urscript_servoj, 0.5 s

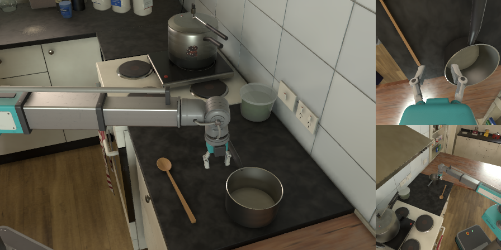R joints -26 180 176 1 -87 80, 811 371 152, 4 4 -100, 81 59 6, 49. Torso joints 747. Camera 1087 -393 952, -34 70 -63, 90 44 1
servoj([-0.4498, 0.180, 0.176, 0.0155, -1.5158, 1.3923])
rq_move(77)
set_torso([0.747])

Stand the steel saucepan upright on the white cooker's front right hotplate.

servoj([-0.4081, 0.196, 0.192, 0.0071, -1.5105, 1.4499])
set_torso([0.746])
